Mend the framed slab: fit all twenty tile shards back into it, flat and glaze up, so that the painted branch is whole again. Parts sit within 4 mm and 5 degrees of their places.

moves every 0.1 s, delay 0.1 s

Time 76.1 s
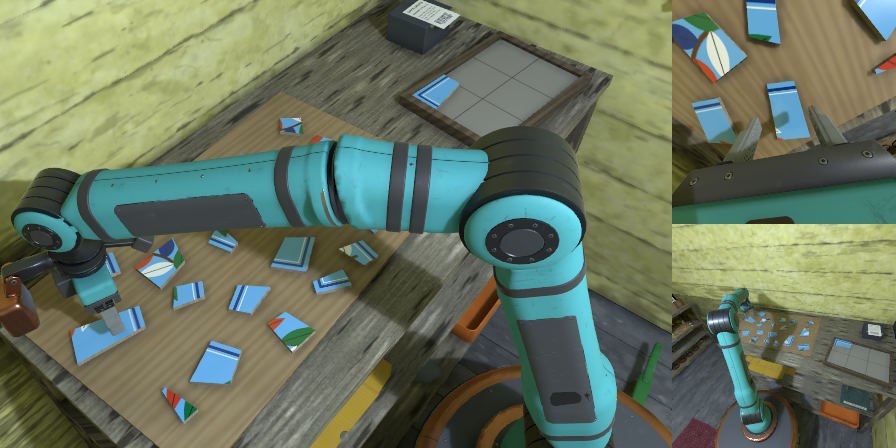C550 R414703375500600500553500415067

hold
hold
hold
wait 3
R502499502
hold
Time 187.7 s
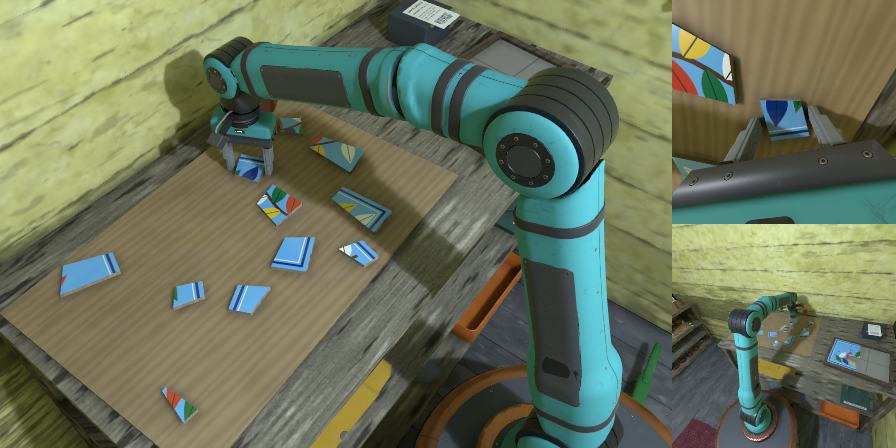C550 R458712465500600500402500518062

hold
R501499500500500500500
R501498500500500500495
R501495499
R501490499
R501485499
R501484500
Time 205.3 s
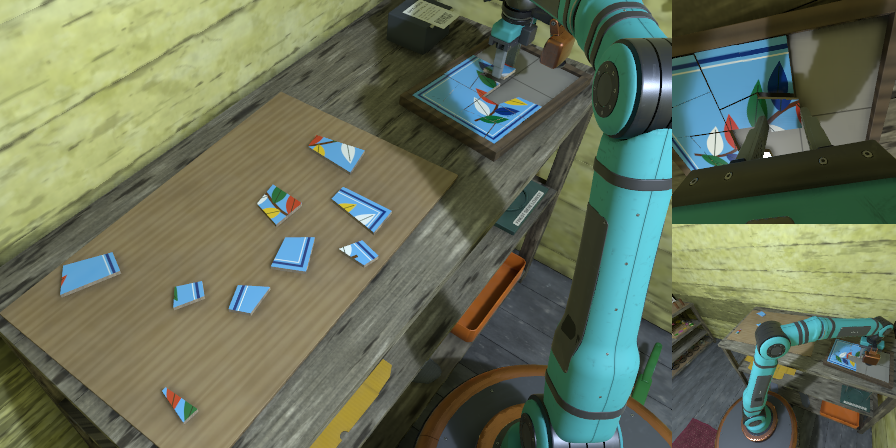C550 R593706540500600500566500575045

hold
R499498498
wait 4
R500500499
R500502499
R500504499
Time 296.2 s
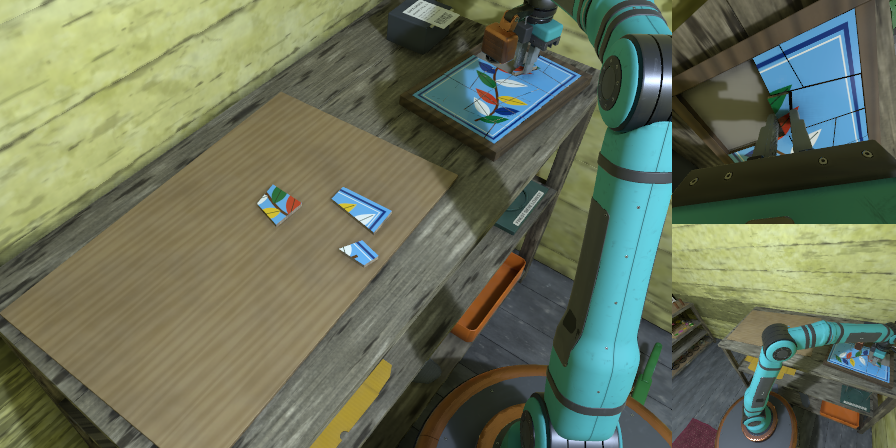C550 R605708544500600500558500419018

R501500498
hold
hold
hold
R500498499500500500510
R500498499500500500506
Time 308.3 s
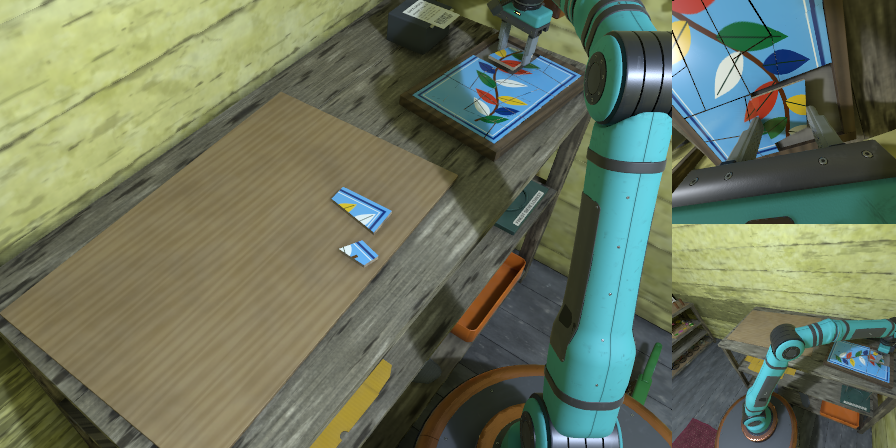C550 R601706554500600500438500579061

hold
hold
hold
hold
R499498498
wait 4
R500500499
R500501499
R500503498
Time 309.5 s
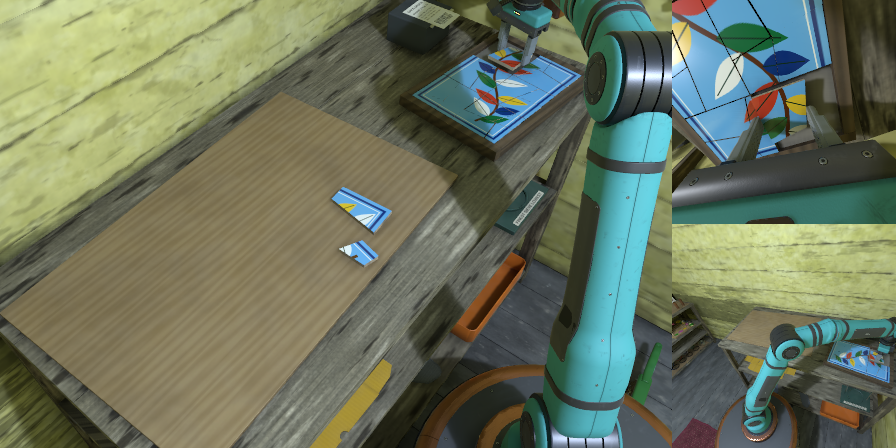C550 R601706554500600500438500579061

R500504498
R500504497
R500503497
R500502496
hold
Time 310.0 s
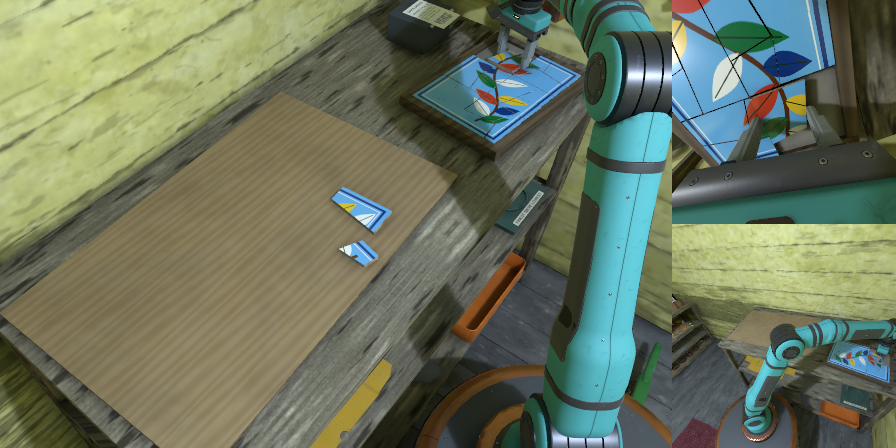C550 R601708553500600500438500579061

hold
hold
R500498498500500501510
R500498498500500501506
hold
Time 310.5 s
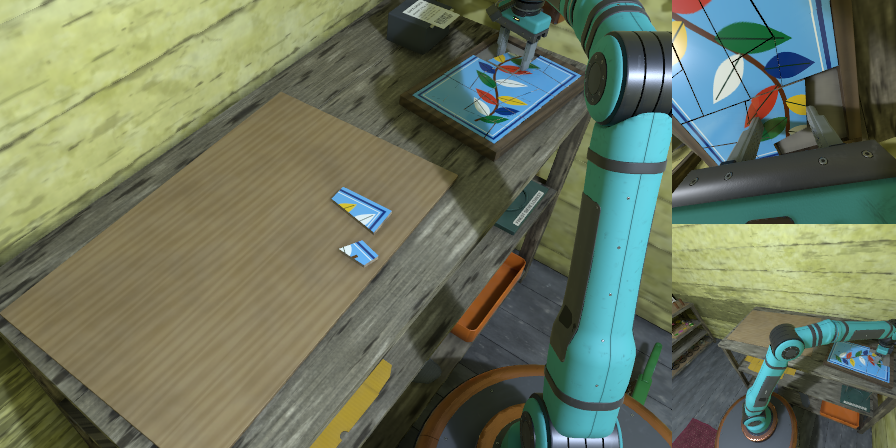C550 R601709553500600500438500579067

hold
R500498499
R500492499
R500486499
R500481499
R500481499
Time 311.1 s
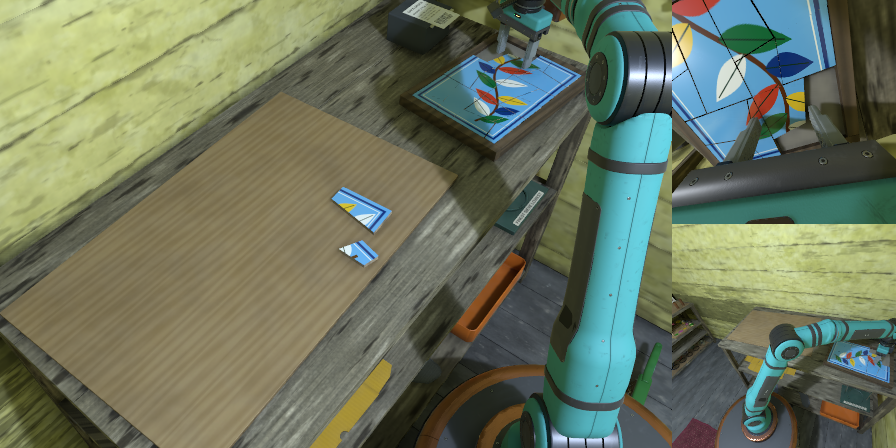C550 R601707553500600500438500579067

R500486499
R500491499
hold
hold
hold
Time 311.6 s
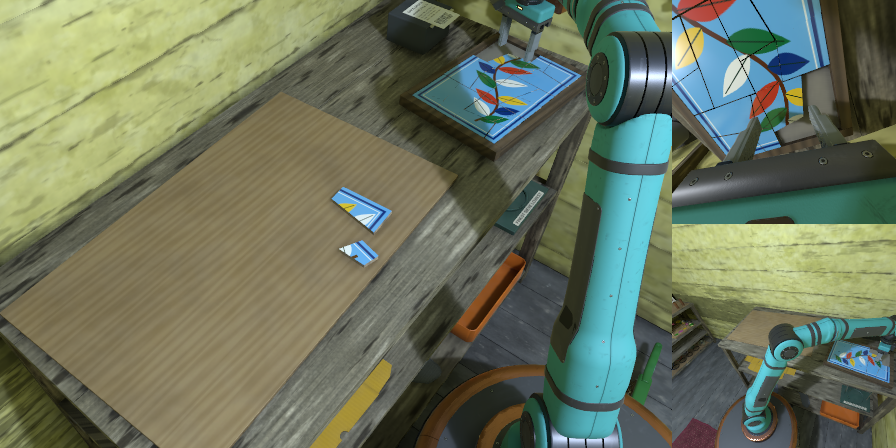C550 R601703553500600500438500579067

R498498495500499500484
R495498491500497500500
R490498482501494500500
R485497474501492500500
R478497462500488500500
R471496453500484500500
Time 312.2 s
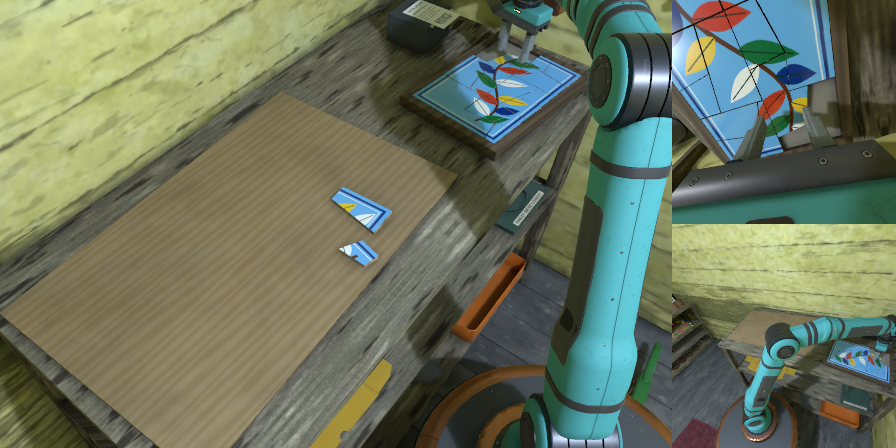C550 R598702548500600500434500575051

R465496443500481500500
R461496436500478500500
R459496432500477500500
R457496430500476500500
R456496430500476500500
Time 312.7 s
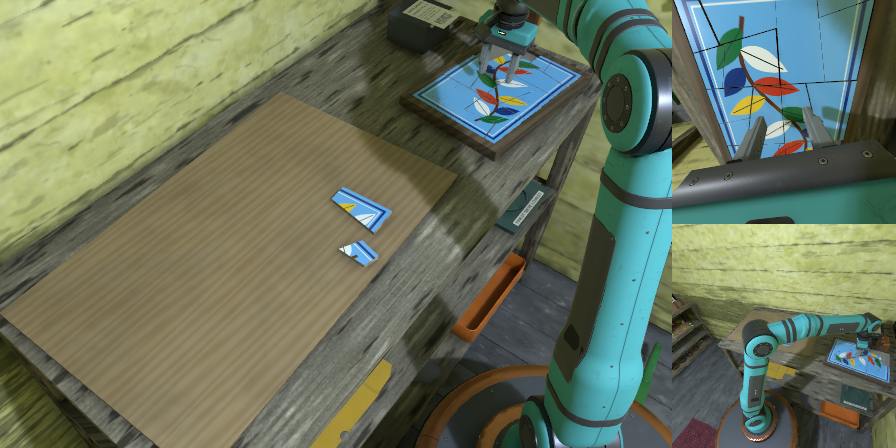C550 R584702525500600500416500555051

R457497429500476500500
R457497429500476500500
R457497429500476501500
R456497429499476501500
R456498429499476501500
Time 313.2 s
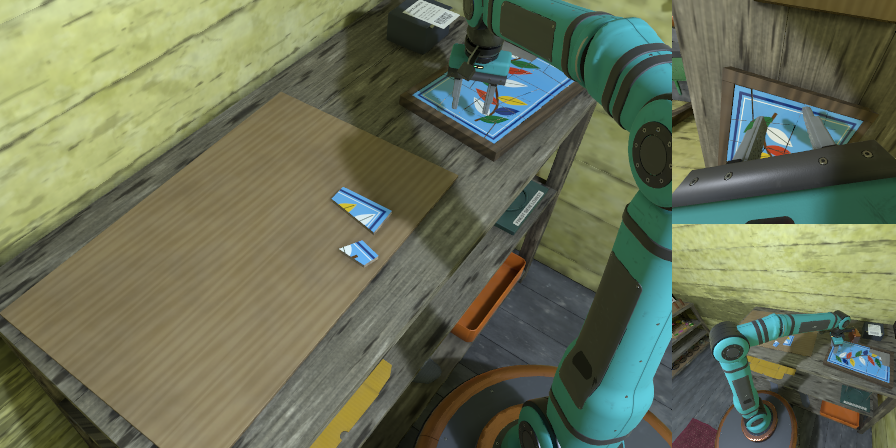C550 R566701496501600501403500523051

R456498429499476500500
R456498429500476500500
R456498429500477500500
R456499429500477501500
R457500429499476501500
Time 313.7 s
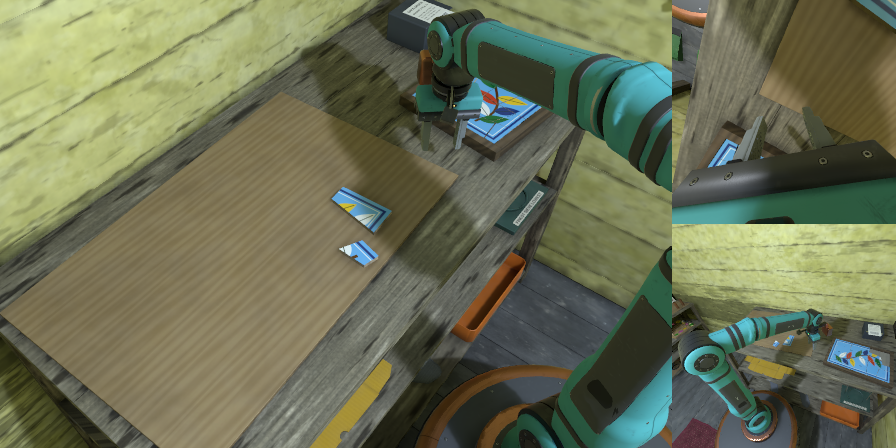C550 R548700467501600501401501488051

R457500429499476501500
R457500430499476501500
R457501431499477501500
R458502433499477501500
R460503436499479501500
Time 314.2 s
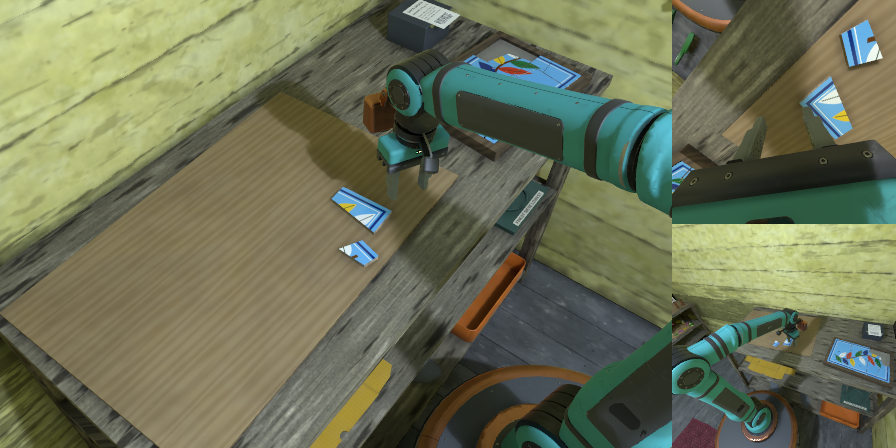C550 R531701438501600501411501455051

R465505443499481501500
R470505452499484501500
R477506464499488501500
R483506474499491500500
R490506484
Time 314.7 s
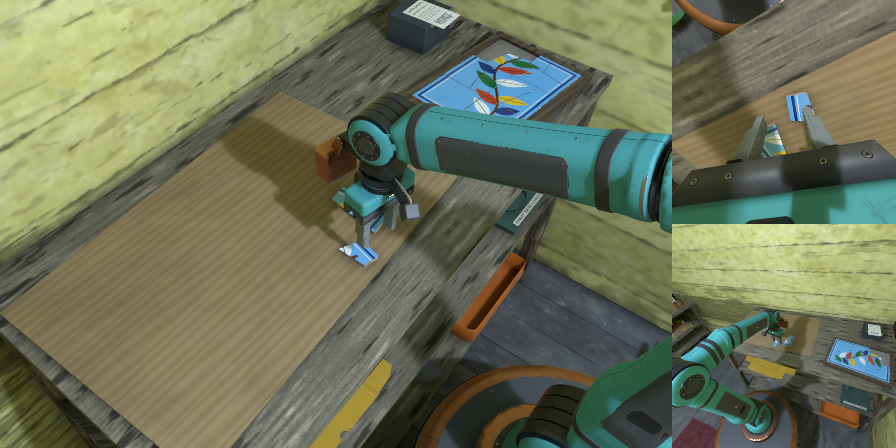C550 R517703415500600500426500433051

R495504491500497500500
R498502496500499501500
hold
R500500499
hold
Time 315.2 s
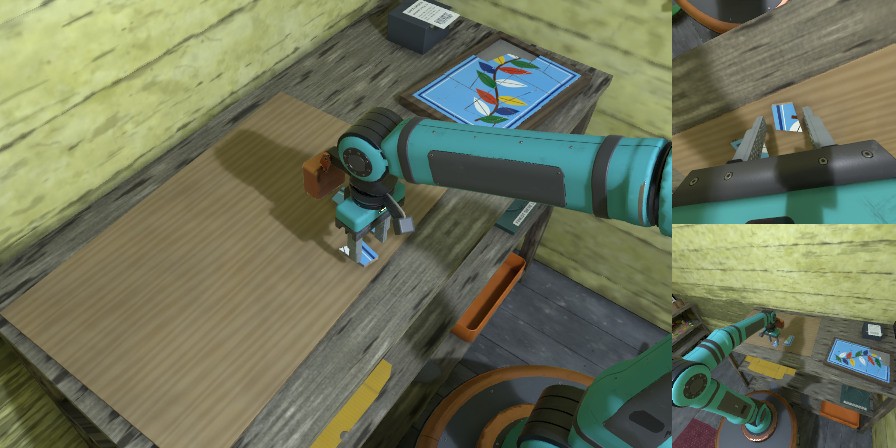C550 R514705411500600500429500429051

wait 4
R501499500
R501499501
hold
hold
hold
R501504499
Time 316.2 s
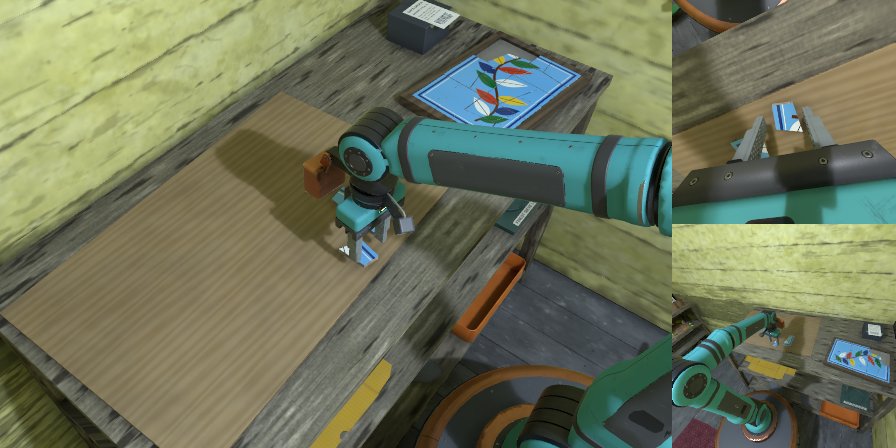C550 R514706411500600500429500429051

R502508500
R502514500
R501516500
R501515499
R501510499
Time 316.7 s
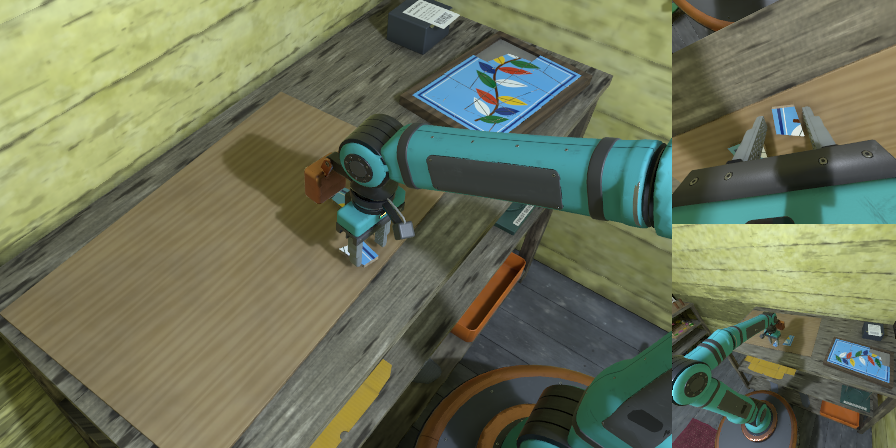C550 R514710411500600500429500429051

R501505499
hold
hold
hold
R500499500500500500481
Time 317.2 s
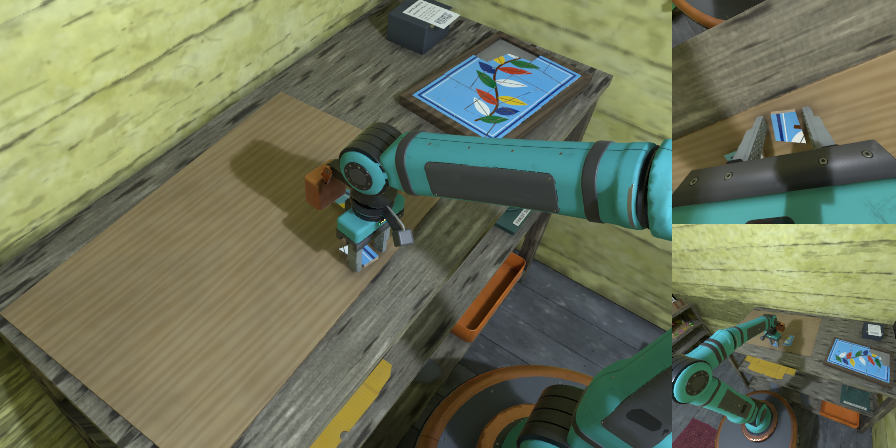C550 R514713411500600500429500429051

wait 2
R501499499
hold
R501495499500500500495
R501491500
R501486500
